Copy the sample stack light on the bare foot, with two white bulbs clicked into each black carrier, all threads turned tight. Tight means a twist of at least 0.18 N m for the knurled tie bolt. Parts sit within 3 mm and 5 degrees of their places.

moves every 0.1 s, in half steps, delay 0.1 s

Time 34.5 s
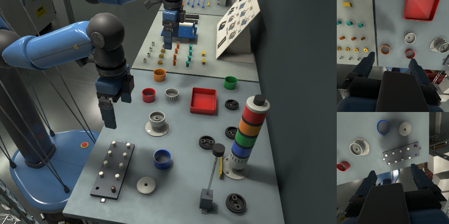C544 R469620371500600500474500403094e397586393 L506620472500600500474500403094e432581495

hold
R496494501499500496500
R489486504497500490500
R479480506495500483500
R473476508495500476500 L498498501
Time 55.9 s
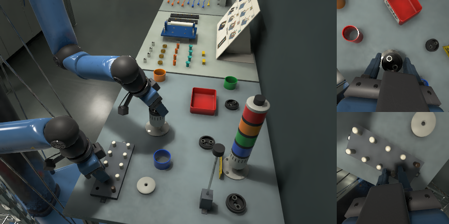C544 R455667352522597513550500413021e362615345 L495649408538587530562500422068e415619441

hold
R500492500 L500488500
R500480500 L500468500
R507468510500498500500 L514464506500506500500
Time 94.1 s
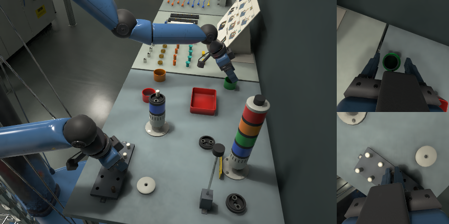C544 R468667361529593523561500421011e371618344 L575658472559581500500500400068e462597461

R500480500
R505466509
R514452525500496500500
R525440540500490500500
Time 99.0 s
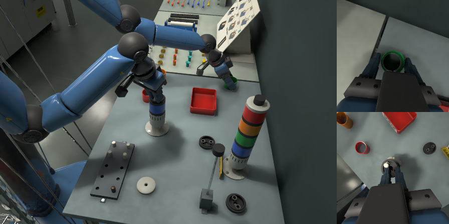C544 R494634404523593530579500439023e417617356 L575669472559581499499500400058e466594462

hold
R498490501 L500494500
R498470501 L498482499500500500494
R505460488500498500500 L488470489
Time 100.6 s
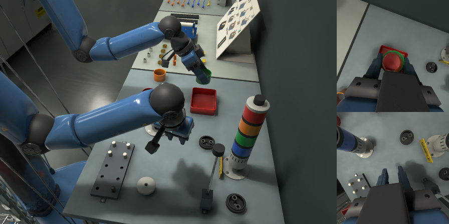C544 R511646369515593534592500460028e426614346 L536638440559581500500500400055e427617449

L424458438
L424458438
L424460436
L424462436
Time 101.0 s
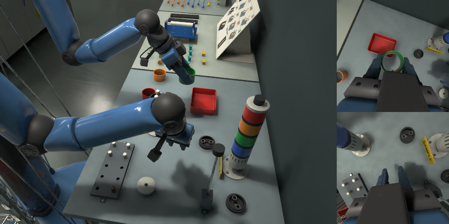C544 R511650369515593534592500461028e425615346 L519628426559581500500500400055e418619447

L423466434
L426474437
L432484443
L452504458
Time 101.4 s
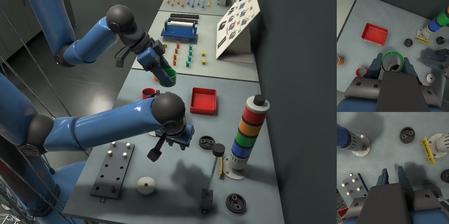C544 R511650369515593534592500461028e425615346 L502620412559581500500500400055e412620446

L477526480
R500500500 L494530494
L499514498500500500500
hold
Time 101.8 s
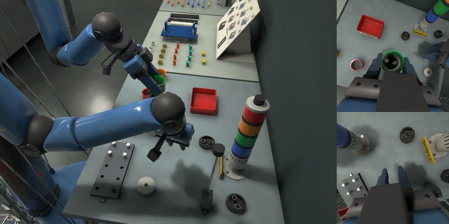C544 R511650369515593534592500461028e425615346 L495624407559581500500500400055e408620448

hold
L502510499
L502522501
L501528502
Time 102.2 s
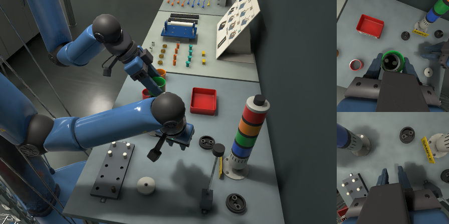C544 R511650369515593534592500461028e425615346 L496625406559581500500500400055e408620448

L499528502
L500524500
L500518500
L498512501
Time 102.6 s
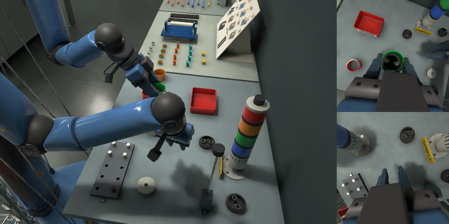C544 R511650369515593534592500461028e425615346 L496631407559581500500500400055e405621450

L500508500
hold
L500504500
hold
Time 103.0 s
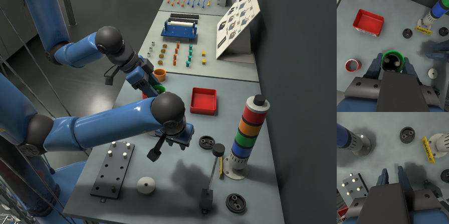C544 R511649369515593534592500461028e425615346 L496633407559581500500500400055e404621451

hold
R500500500500500500540 L500504500501500502513
hold
L500504500500500500500
hold
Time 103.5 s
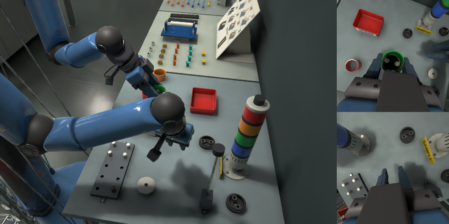C544 R511650369515593534592499461037e425615346 L496633407559581500500500400055e405621450

hold
hold
hold
hold
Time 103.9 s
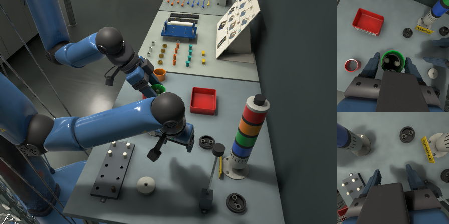C544 R511650369515593534592500461068e425615346 L496633407559581500500500400068e404621451

R500486500502498499500 L498488501
R499466498506496498500 L500470500
R500444494511494496500 L501456504
R503424489515492495500 L502450514
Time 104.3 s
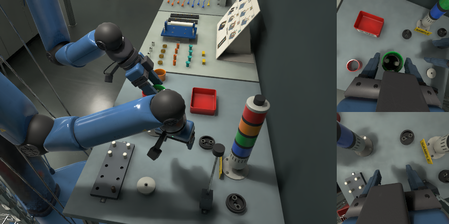C544 R511644369515591538593500463068e425614346 L496629407559581500500500400068e405620450

R511414480515492495500 L506452534
R526414469513494496500 L512460559
R546422465511496496500 L515466575
R566436463510498497500 L517472583
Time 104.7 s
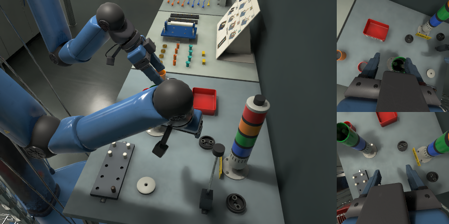C544 R515626363516586548595500468068e432611342 L498619416559581499500500400068e408620448

R581454463506498498500 L518476585
R589468462504498499500 L518478585
R593478461502496499500 L516484579
R594484459499494498500 L514488571
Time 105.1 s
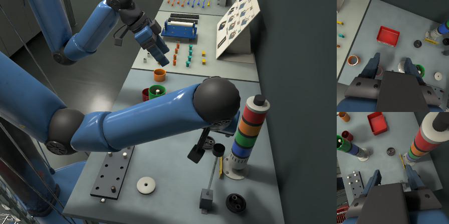C544 R534616355516584552595501470068e449600336 L501614435559581499499499400068e410620450

R588488452498494499500 L511496557
R577492443494492500500 L508504539
R556502439494490500500 L504506526
R525520438494488500500 L500504513501500502500
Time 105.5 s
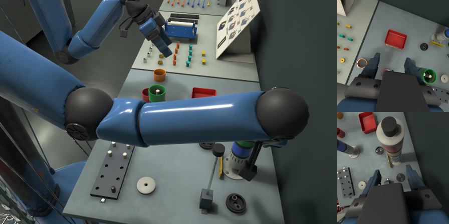C544 R552614344512585552597501477068e466581330 L504613447559581499499500400068e411620452

R502536447492488500500
R495540470492488500500
R495534489494492500500
R498518499498496499500
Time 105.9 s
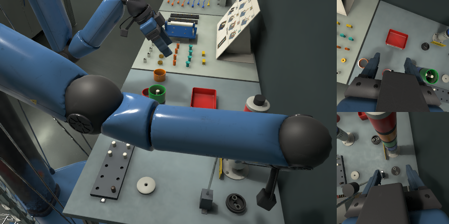C544 R553621334506587549599501486068e471571325 L503614447558581499499500400068e411620452

hold
hold
hold
R498502501 L500500500
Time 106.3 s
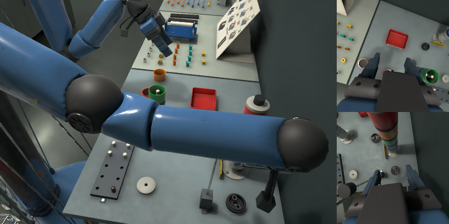C544 R553623334507587548599500487068e471571325 L504614448558581499499500400068e411620452

R498510501e500510500 L500508500e500510500
R500522500e500522500 L500522500e500524500
R500532500e500534500 L500534500e500536500
R500542500e500538500 L500542500e496540499
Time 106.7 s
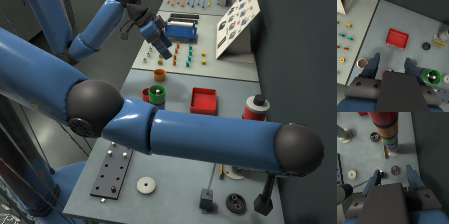C544 R553627334507587548599500487068e471573325 L504617447558581499499500400068e411623452

R500550500e500538500 L500548500e490540501
R500544500e502536499 L500544500e494540500
R500536500e500538500 L500538500e498540501
R500536500e500538500 L500538500e500540500
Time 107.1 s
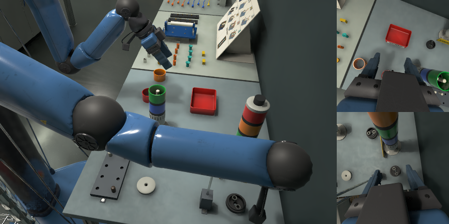C544 R553637334506587548599500487068e471582325 L504628447558582499499500400068e409631452

R500540500e500538500 L500538500e498540501
R500536500e500538500 L498536501e500538500
R500536500e500538500 L498536501e500538500
R500538500e500538500 L500538500e500540500
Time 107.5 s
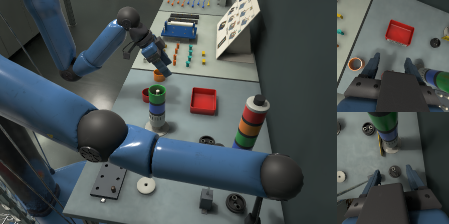C544 R553645334506587548599500487068e471591325 L504636447558581499499500400068e409640452

R500538500e500540500 L500538500e500540500
R500536500e500540500 L500536500e502540499
R498538501e500540500 L500538500e500540500
R500538500e500540500 L500538500e500540500
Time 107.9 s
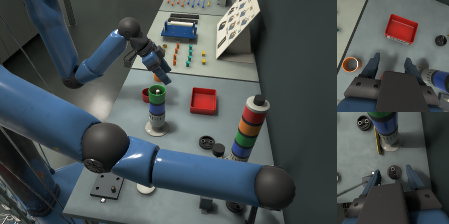C544 R553654334507587548599500487068e471599325 L504645447558581499499500400068e409649452

R500538500e500540500 L500538500e500540500
R500530500e500540500 L500530500e506538498
R498520501e500534500 L500520500e510534499
Re500518500 Le506518500
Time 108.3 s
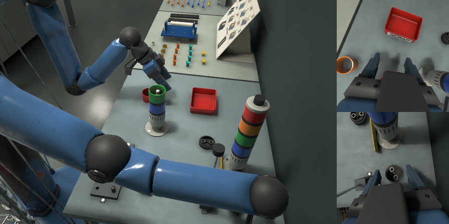C544 R553662334507587548599500487068e471608325 L504653447558581499499500400068e410657452

hold
L498500501
hold
hold
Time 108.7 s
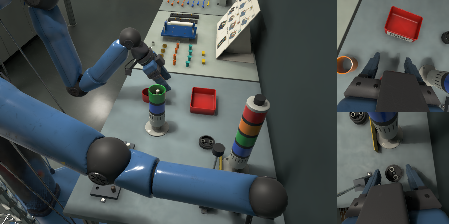C544 R553662335507587548599500487068e471611325 L504653447558581499499500400068e411659452

R500520500
R499538502
R499536502
R498526501
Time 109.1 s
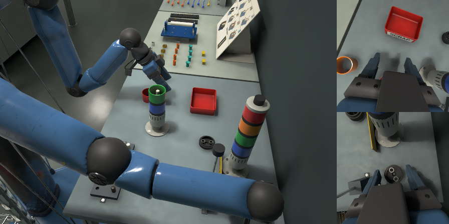C544 R552667335506587548599500487068e471611326 L504653447558581499499500400068e411659452

hold
R499504498
R500500500
hold
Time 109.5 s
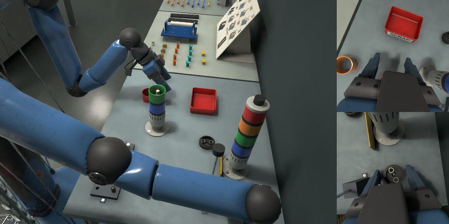C544 R552670335507587548599500487068e471610325 L504653447558581499499500400068e411659452

hold
R500500500500500500482
hold
hold
hold
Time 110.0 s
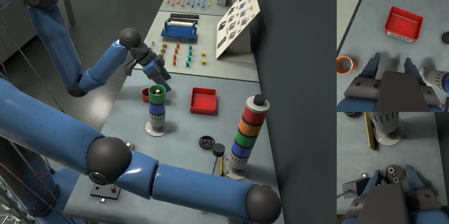C544 R552670335507587548599500487059e471610326 L504653447558581499499500400068e411659452

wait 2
R500498500500500500494
R500486500
R500476500
R498482501
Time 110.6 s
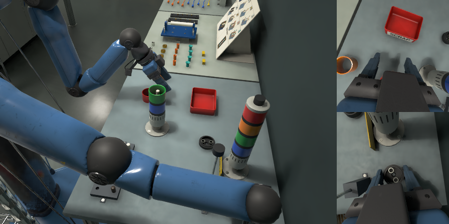C544 R552669335507587548599500487055e471610326 L504653447558582499499500400068e411659452

R498492501
hold
hold
hold
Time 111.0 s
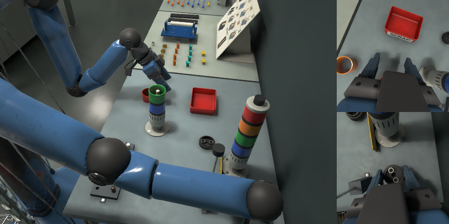C544 R552666335506587548599500487055e471611326 L504653447558581499499500400068e411659452

R500494500 L500494500
R500486500e500486500 L500486500e498488501
R500476500e500472500 L500476500e496474499
R498466501e500464500 L498468501e496466499
R498460501e500462500 L498462501e498462501
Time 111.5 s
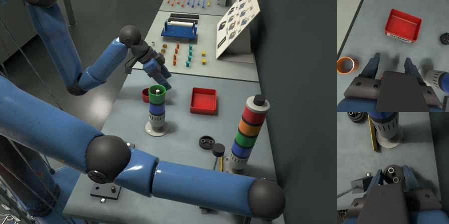C544 R553663335507587548599500487055e471608326 L504650447558581499499500400068e411656452

R500452500e500460500 L498452501e504460499
R500448500e500460500 L500448500e508460500
R500454500e500460500 L500454500e504460499
R500460500e500460500 L500460500e500460500
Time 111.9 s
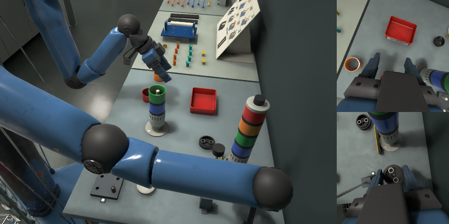C544 R552653335507587548599500487055e471599326 L504640448558581499499500400068e412648452

R498460501e500460500 L500460500e498460501
R498454501e500460500 L500456500e500458500
R500456500e500458500 L500458500e498458501
R500460500e502458499 L498460501e498460501
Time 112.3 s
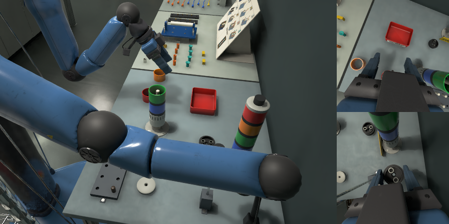C544 R552644335507587548599500487055e471590326 L504630447558581499499500400068e412638452

R500462500e500460500 L498460501e498460501
R500458500e500460500 L500458500e500460500
R500456500e500460500 L500458500e500460500
R500460500e500460500 L499460498e498460501
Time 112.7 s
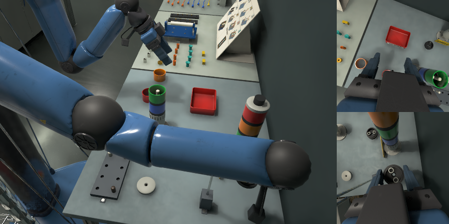C544 R552635335507587548599500487055e471581326 L504621448558581499499500400068e412629452

R498460501e500460500 L500460500e498460501
R498458501e500458500 L500458500e498460501
R500458500e500458500 L498458501e498458501
R500456500e500458500 L498458501e500460500
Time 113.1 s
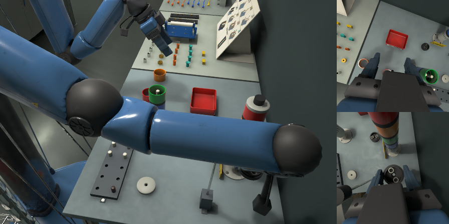C544 R552625335506587548599500487055e471572326 L504612447558581499499500400068e412620452

R499458498e500460500 L500460500e500460500
R500460500e500460500 L500460500e500460500
R500462500e500460500 L500460500e498460501
R498460501e500460500 L500460500e498460501
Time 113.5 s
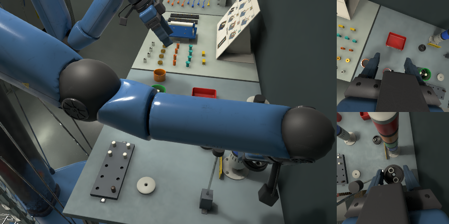C544 R552616335507587548599500487055e471563326 L504603447558581499499500400068e412611452

R498458501e500458500 L500460500e498460501
R500462500e500458500 L498464501e494460500
R500472500e502460499 L498472501e488462502
R500482500e500474500 L500482500e492476500
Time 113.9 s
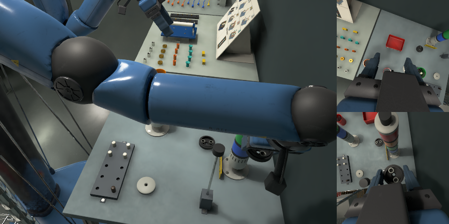C544 R552608335506587548599500487055e471553326 L504594447558581499499500400068e412602452

Re500490500 L500492500e498490501
R500498500
hold
hold
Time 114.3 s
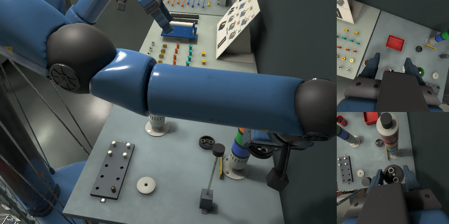C544 R552606335507587548599500487055e471550326 L504592447558582499499500400068e411598452

hold
R484498517500502500500
R469498537500504500500
R456502555500506500500
